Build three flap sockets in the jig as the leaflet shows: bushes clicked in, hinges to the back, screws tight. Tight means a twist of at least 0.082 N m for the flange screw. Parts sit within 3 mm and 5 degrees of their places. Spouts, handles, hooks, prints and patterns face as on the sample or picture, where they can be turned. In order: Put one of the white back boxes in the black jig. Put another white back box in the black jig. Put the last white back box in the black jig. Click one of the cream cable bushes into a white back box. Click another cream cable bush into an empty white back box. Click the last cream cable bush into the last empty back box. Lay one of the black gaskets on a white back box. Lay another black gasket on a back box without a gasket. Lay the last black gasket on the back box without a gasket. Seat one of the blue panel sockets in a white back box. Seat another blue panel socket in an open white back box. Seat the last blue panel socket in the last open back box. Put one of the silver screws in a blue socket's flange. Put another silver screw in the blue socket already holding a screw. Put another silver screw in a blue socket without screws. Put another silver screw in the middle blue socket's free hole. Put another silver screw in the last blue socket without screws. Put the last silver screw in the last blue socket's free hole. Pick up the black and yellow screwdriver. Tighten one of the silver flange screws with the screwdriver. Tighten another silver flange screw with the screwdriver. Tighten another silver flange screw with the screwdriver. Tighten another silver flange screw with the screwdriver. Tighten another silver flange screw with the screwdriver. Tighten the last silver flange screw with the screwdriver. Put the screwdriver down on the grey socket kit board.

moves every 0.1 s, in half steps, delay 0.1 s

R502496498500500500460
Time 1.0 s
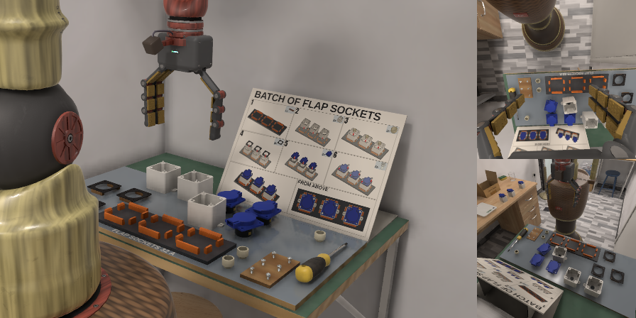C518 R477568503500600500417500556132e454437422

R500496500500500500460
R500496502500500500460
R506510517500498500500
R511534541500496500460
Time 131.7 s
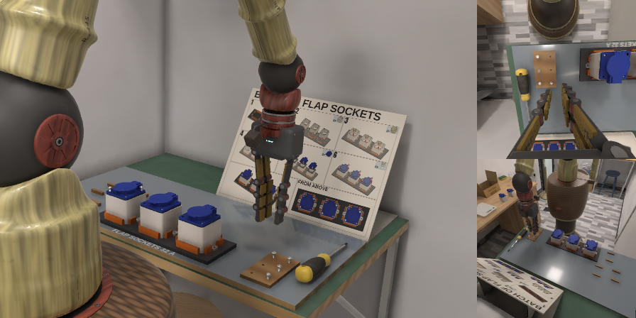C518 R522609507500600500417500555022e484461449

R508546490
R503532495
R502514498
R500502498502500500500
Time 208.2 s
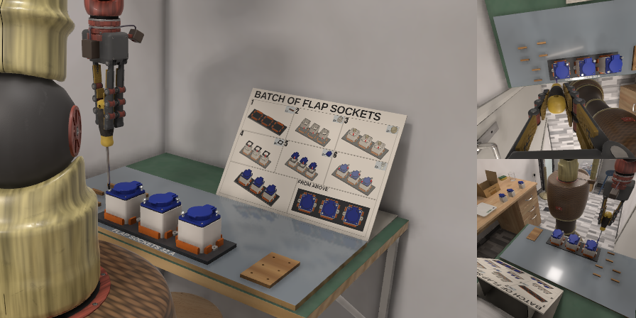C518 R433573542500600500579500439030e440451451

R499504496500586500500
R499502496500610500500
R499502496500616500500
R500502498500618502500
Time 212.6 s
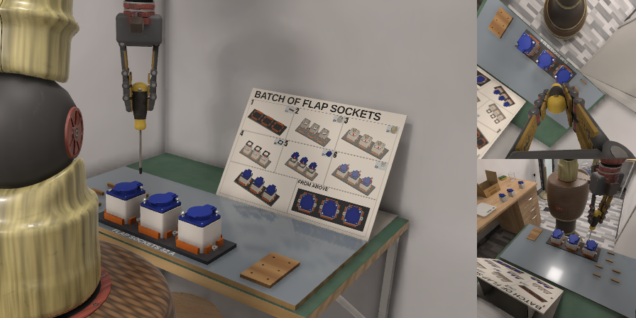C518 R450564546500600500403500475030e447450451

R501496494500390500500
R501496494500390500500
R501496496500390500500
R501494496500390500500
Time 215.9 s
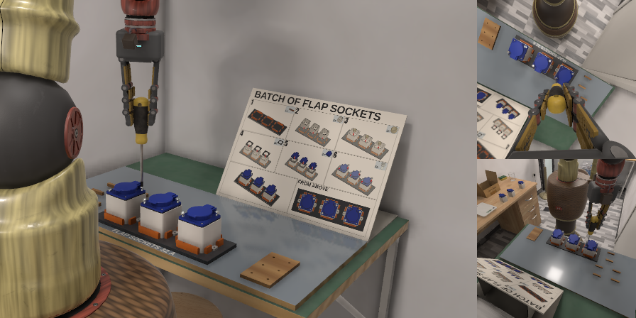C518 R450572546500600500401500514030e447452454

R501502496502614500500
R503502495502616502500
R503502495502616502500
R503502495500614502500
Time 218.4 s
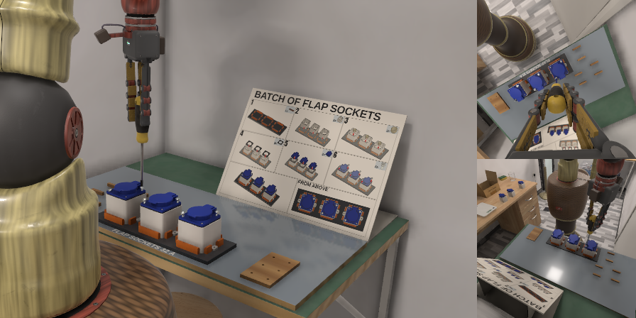C518 R450571546500600500442500582030e447452453

R499496496500384500500
R499496496500384500500
R499496496500386500500
R499496496500386500500
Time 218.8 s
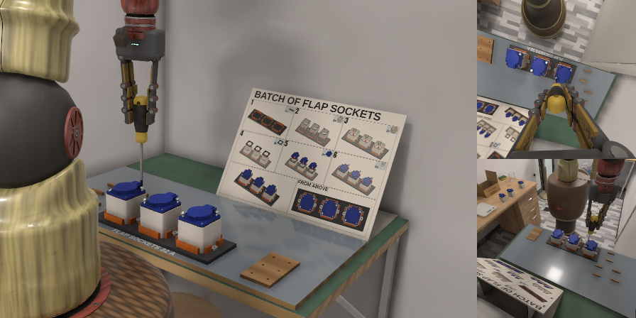C518 R450571546500600500401500515030e447452453

R499496496500384500500
R499496494500384500500
R499496494500386500500
R499496494500386500500
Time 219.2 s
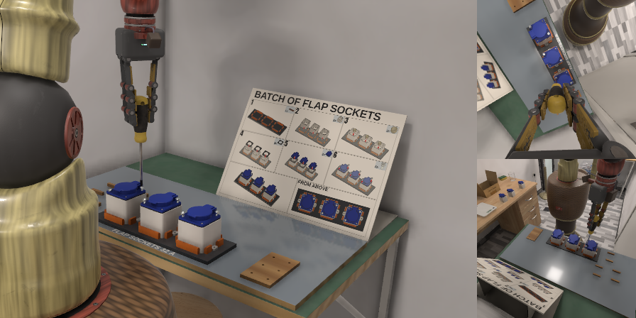C518 R450571546500600500421500439030e447452453

R501496496500384500500
R501496496500384500500
R501496496500384500500
R501496496502386500500
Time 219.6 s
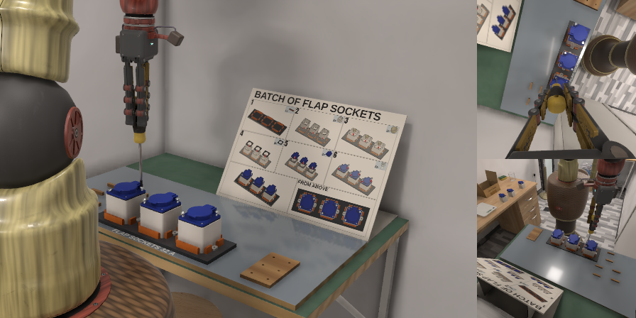C518 R450571546500600500490500401030e447452453

R503496495502386500500
R503496493500392500500
R501502496500430500500
R500506498500478500500
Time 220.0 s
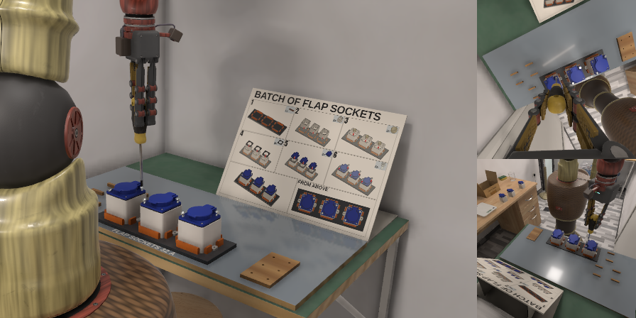C518 R450571545500600500563500423030e447451453

R500506498500540500500
R499504496500586502500
R499502496500610502500
R500502498500616502500
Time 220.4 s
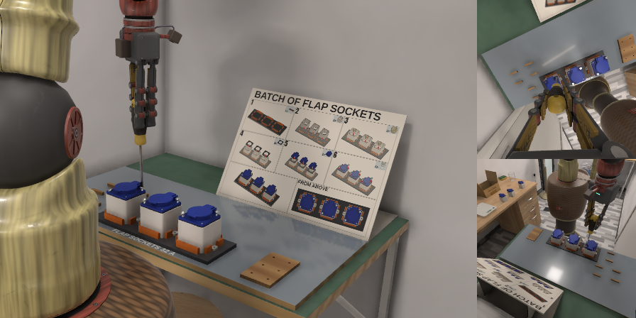C518 R450572545501600500550500413030e447452453

R500502498500618500500
R500502498500618500500
R500502498500616502500
R502502498500616502500
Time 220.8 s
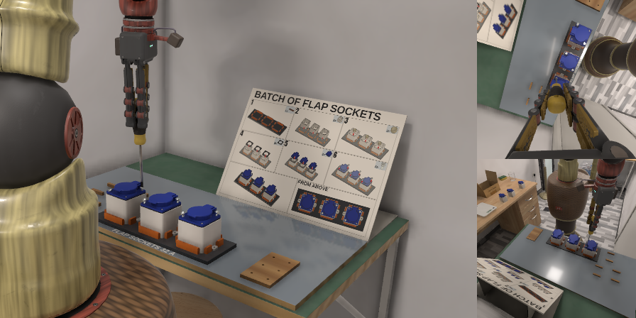C518 R450572546501600500472500404030e447452454

R502502498500616502500
R502502498500618502500
R502502498500618500500
R502502498500618500500
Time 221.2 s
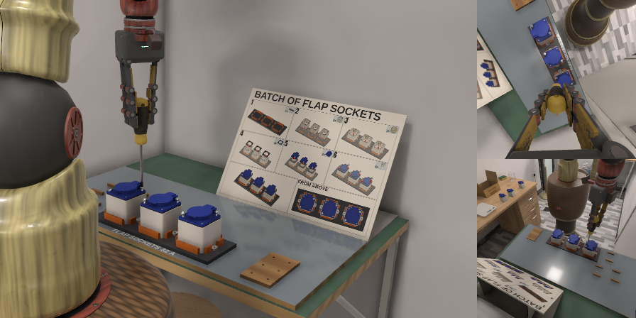C518 R450572546500600500411500453030e447452454

R501502496500616500500
R501502496502616502500
R503502495502616502500
R501502496500618502500
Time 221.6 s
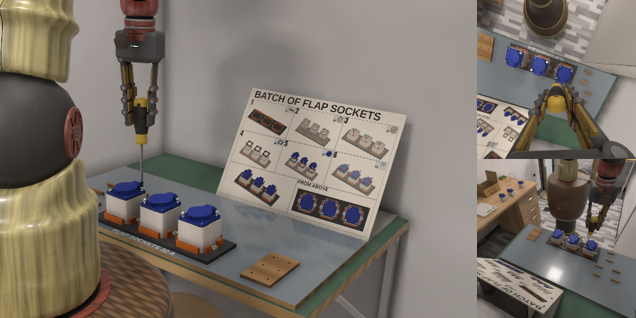C518 R450572546501600500405501532030e447452454

R501502496500618502500
R501502496500618500500
R501502494502616500500
R501502494502616500500
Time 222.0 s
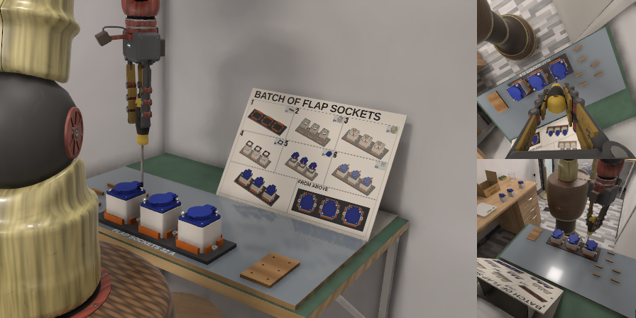C518 R451572546500600500458501591030e447453454

R501502494502616502500
R501502494500618502500
R501502494500618502500
R499502494500610500500
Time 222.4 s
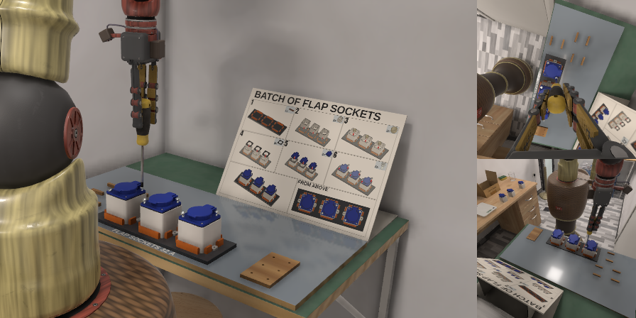C518 R451572546500600500536500593030e447452454

R499502496500572500500
R499502496500530500500
hold
hold
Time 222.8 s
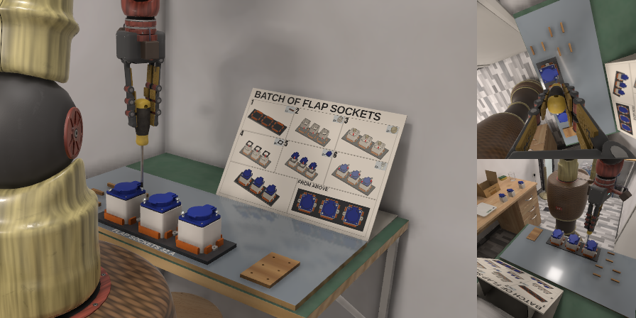C518 R451572546501600500578500563030e447452454

R501494496
R501490496500494502500
R501488496500456500500
R499490496500414500500
R500494498500390500500
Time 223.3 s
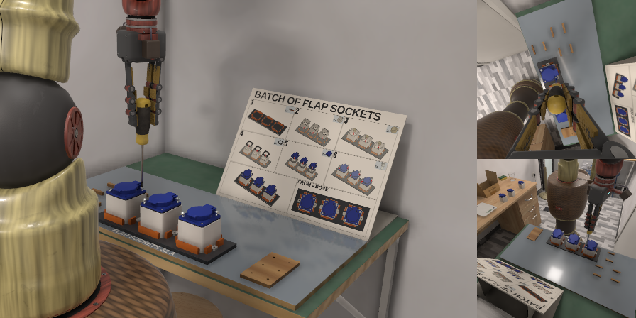C518 R451572546500600500570500571030e447452453

R500496498500386500500
R502496500500386500500
R500496498500386500500
R500496498500384500500
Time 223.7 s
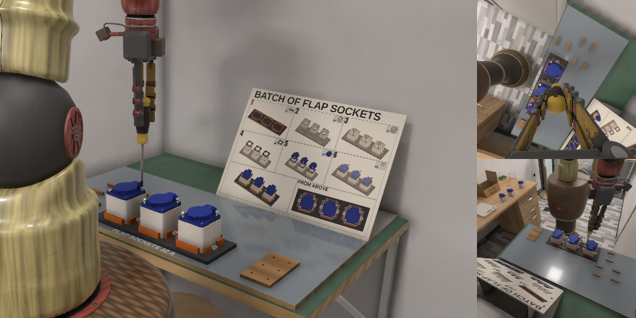C518 R451572546500600500500500600030e447452453

R500496498500384500500
R500494498500384500500
R499496496500386500500
R497496496500386500500
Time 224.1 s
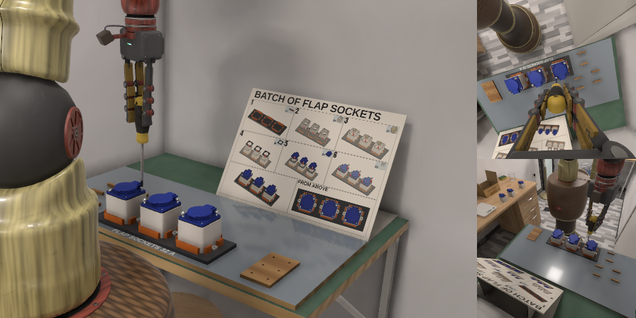C518 R450572546500600500427500569030e447452453

R497496496500386500500
R499494496500384500500
R499496496500384500500
R499496496500384500500
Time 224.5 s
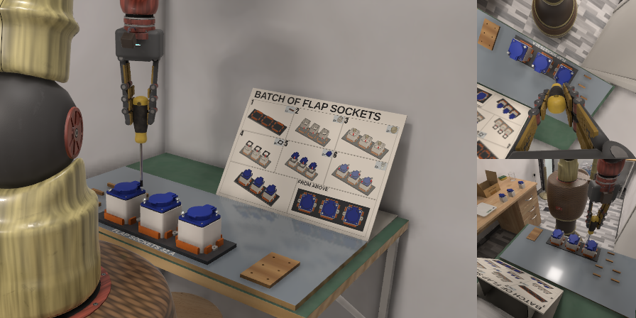C518 R450571546500600500400500495030e447452453

R499496496500386500500
R501496494500386500500
R501496494500386500500
R501496494500384500500
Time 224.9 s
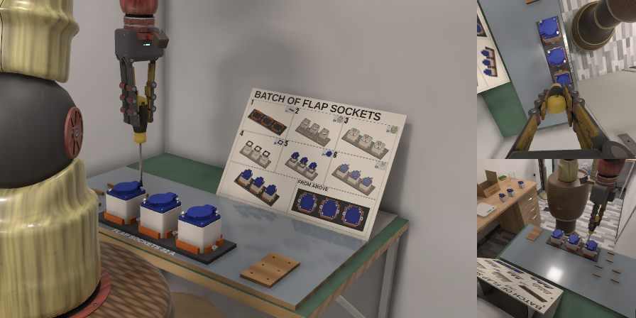C518 R450571546500600500434500424030e447452453

R501496496500384500500
R501496496500384500500
R501496496500386500500
R501496496500386500500
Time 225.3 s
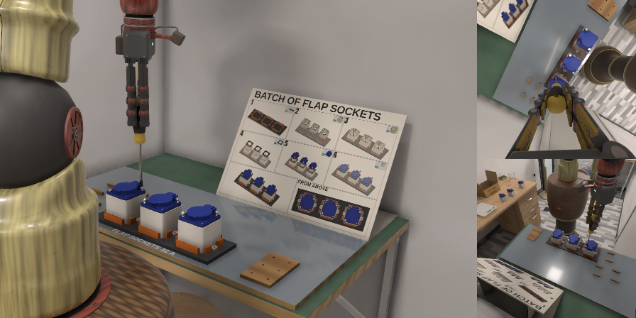C518 R450571545500600500510500400030e447452453

R501496496500392500500
R501502496500428500500
R501508496500478500500
R501506496500540500500
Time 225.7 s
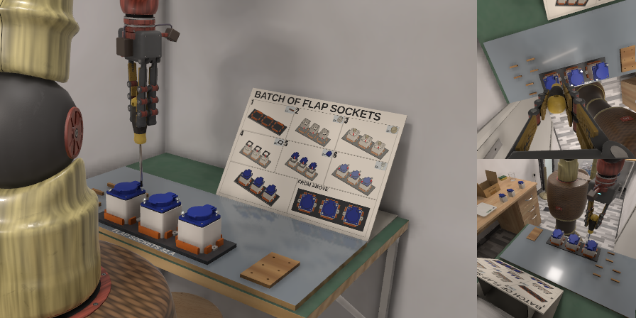C518 R450572545500600500571500430030e447452453

R499504496500586502500
R500502498500612502500
R500502498500616500500
R498502498500616500500
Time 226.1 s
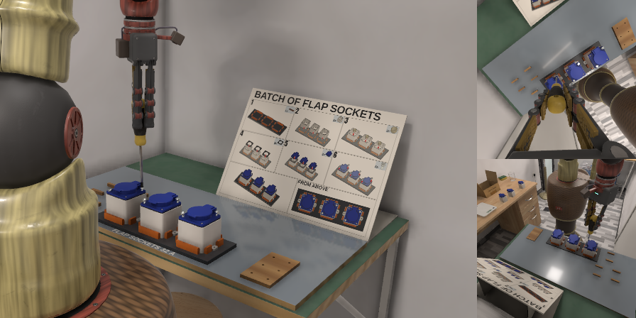C518 R450572545500600500532500405030e447452453

R500502498500616500500
R500502498500618502500
R502502498500618502500
R502502498500618502500
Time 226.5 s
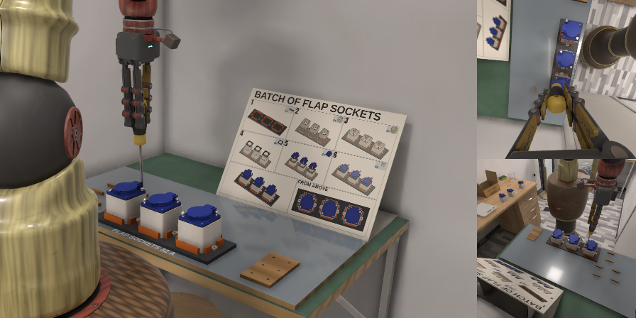C518 R450573546501600500454500411030e447452454

R502502498500616502500
R502502498500616502500
R502502498500616500500
R502502498500618500500
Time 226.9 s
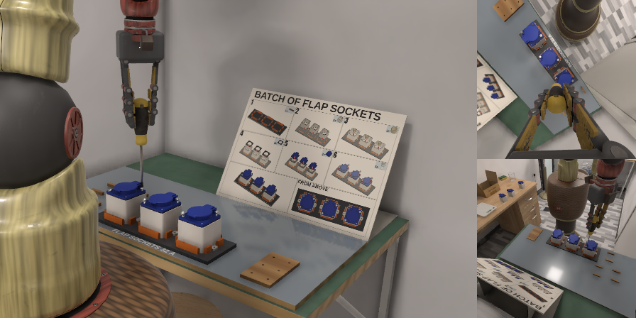C518 R450573546500600500404500472030e447452454

R501502496500618500500
R501502496502618502500
R501502496502616502500
R501502496500616502500
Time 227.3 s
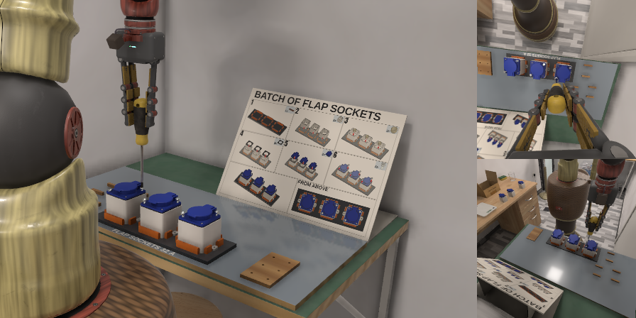C518 R450573546501600500414501550030e447453454

R501502496500618502500
R501502496500618502500
R501502494502616502500
R501502494502616502500
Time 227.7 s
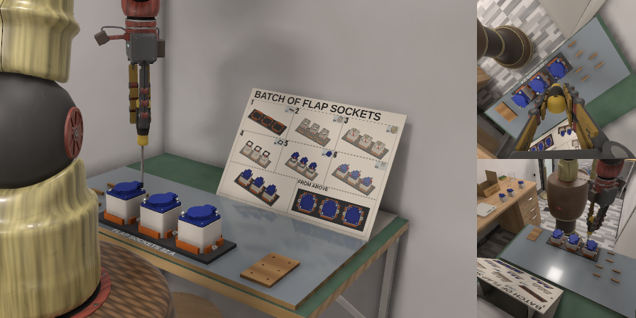C518 R451573546501600500477500597030e447453454

R501502494500618500500
R499502496500618500500
R499502496500610500500
R499502496502572502500
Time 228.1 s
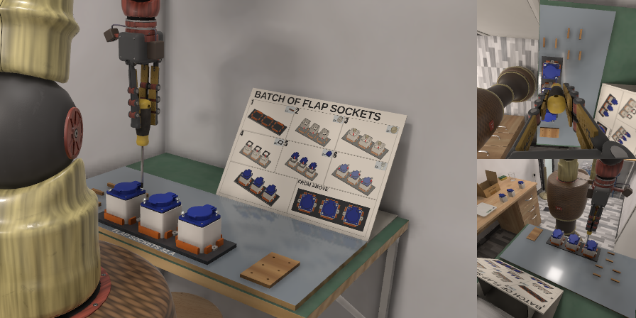C518 R451573546501600500555500584030e447452454

R501502496502530502500
hold
hold
hold
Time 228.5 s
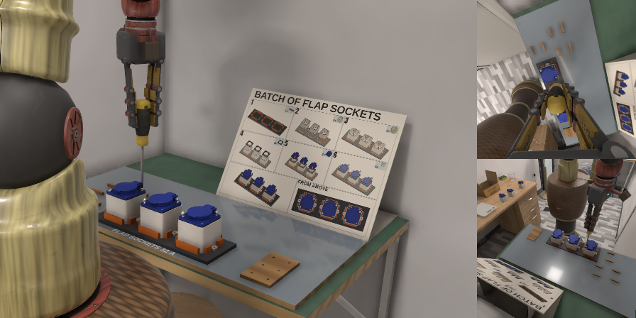C518 R451573546500600500578500563030e447452454

R499494496
R499490496500494500500
R500488498500456500500
R502490498500414500500
R502494498500390502500
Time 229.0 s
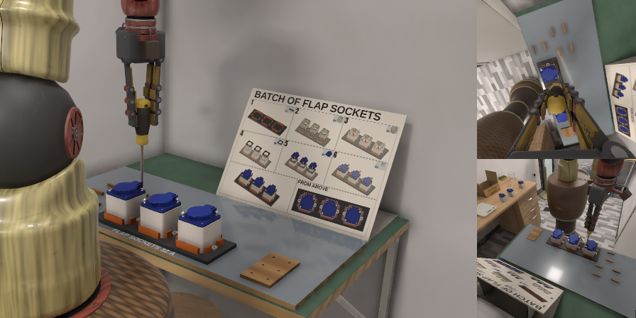C518 R451572546500600500570500571030e447452453

R502496498500386502500
R500496498500386500500
R500496498500386500500
R498496498500384500500
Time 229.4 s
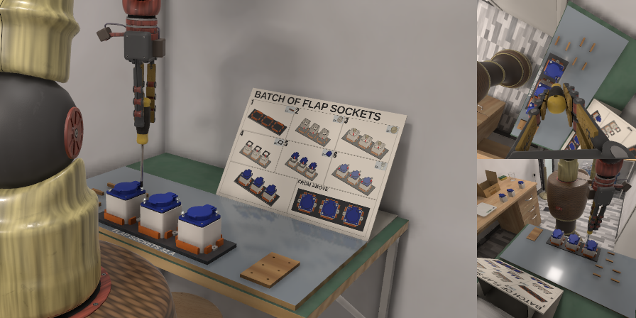C518 R451572546500600500500500600030e447452453

R500494498500384500500
R500494498500384500500
R500494498500386500500
R497496496500386500500
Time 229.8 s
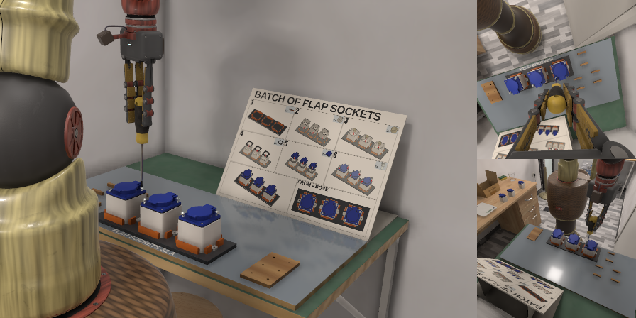C518 R450572546500600500427500569030e447452454

R497496496500384500500
R499496496500384500500
R499496496500386500500
R499496496500386500500
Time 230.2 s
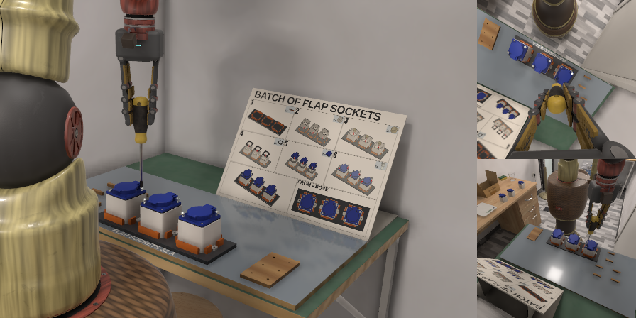C518 R450572546500600500400500495030e447452454

R499496494500384500500
R501496494500384500500
R501496494500386502500
R501496496500386502500
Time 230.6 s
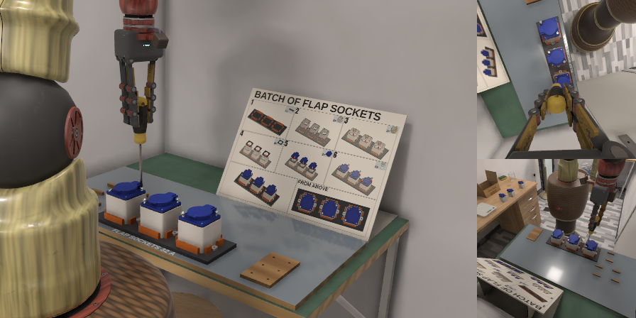C518 R450572546501600500435500424030e447452453

R501496496500384500500
R501496496502384500500
R501496494500384500500
R503496495500386500500
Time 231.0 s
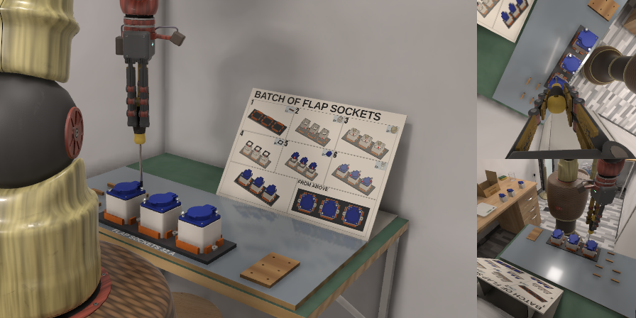C518 R450572546500600500510500400030e447452453

R503498495500392500500
R502502498500430500500
R499508496500478500500
R499506496500540500500
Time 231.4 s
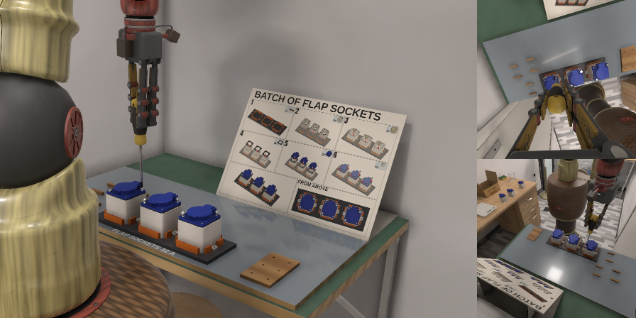C518 R450572545500600500571500430030e447452453

R499504496500586500500
R500502498500610502500
R500502498500616502500
R500502498500618500500
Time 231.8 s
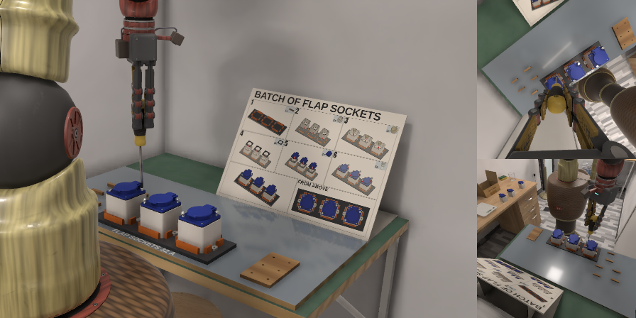C518 R450573545500600500532500405030e447452454

R500502498500618500500
R500502498500616500500
R500502498500616502500
R502502498500618502500
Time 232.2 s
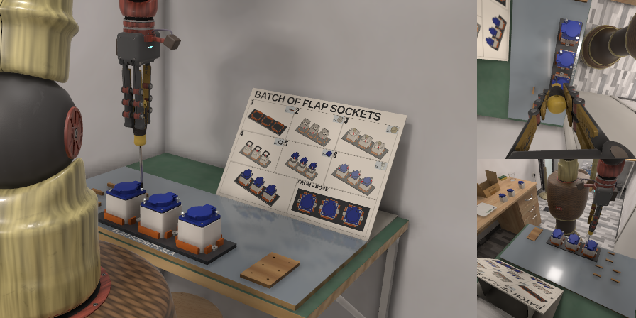C518 R450573546501600500454500411030e447452454

R502502498500618502500
R502502498500618502500
R502502498500616500500
R501502496500616500500
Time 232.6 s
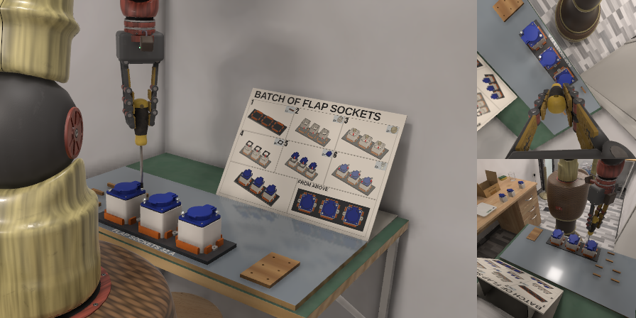C518 R450573546500600500404500472030e447453454

R501502496502616500500
R501502496502618502500
R503502495500618502500
R503502495500618502500
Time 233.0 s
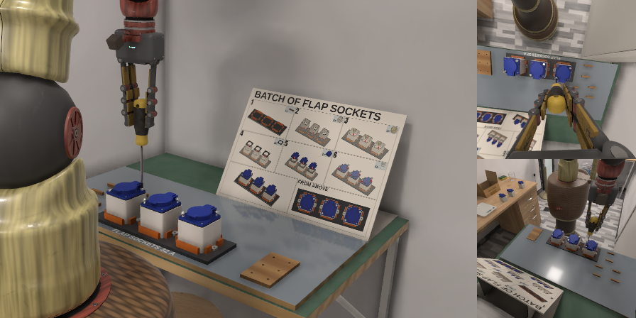C518 R450573546501600500413501550030e447453454

R501502496500616502500
R501502494500616500500
R501502494502618500500
R501502494502618500500
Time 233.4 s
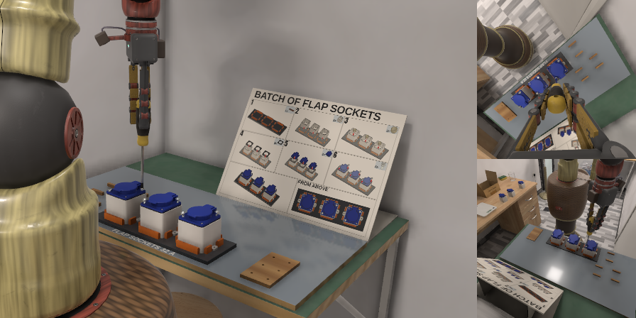C518 R451573546500600500476500597030e447453454

R501502494500618502500
R501502496500616502500
R499502496500610500500
R499502496500572500500
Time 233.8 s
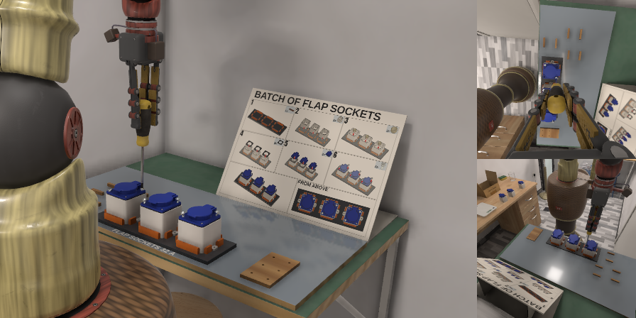C518 R451573546500600500554500584030e447452454

hold
hold
R499502496502502500500
hold
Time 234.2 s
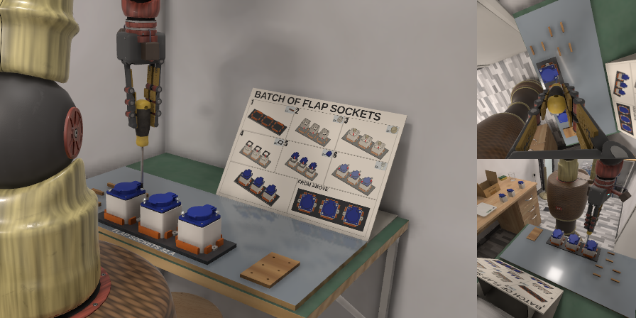C518 R451573546500600500577500563030e447453454

hold
R501502496
R501498496
R501492496
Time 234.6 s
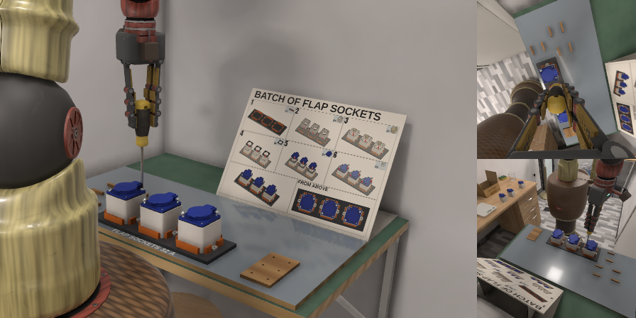C518 R451573546501600500578500563030e447452454

R502488498500476502500
R502488498500434500500
R500492498500400500500
R500496498500388500500
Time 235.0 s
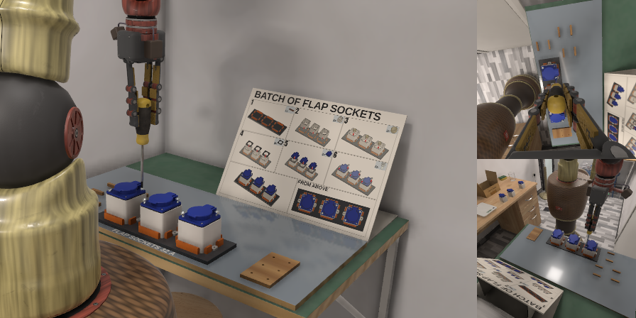C518 R451572546500600500556500583030e447452453

R500496498500386500500
R500496498500384500500
R500496498500384500500
R500496498500384500500
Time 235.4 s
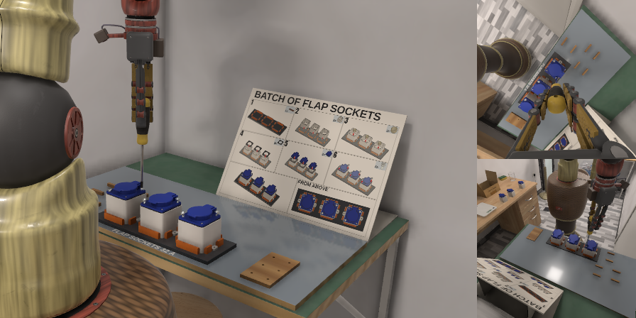C518 R450572546500600500479500598030e447452453

R500496498500386500500
R500494498500386500500
R500494498500386500500
R499496496500384500500
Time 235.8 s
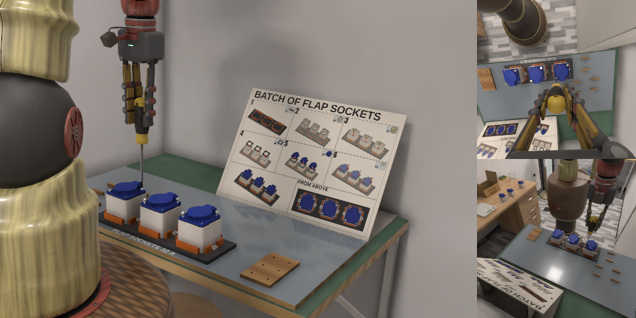C518 R450572546500600500415500553030e447452454

R497496496500384500500
R497496496500384500500
R499496496500386500500
R501496494500386500500
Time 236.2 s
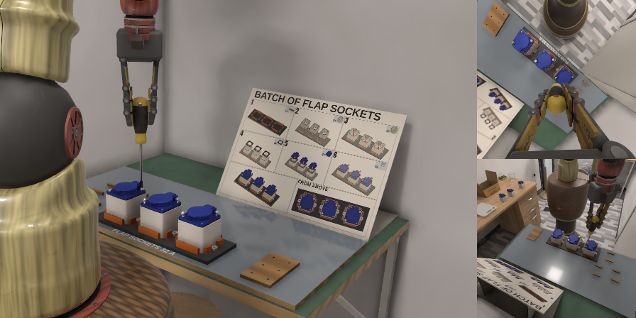C518 R450572546500600500403500475030e447452454

R501496494500384500500
R499496496500384500500
R499496496500384500500
R501496496500386500500
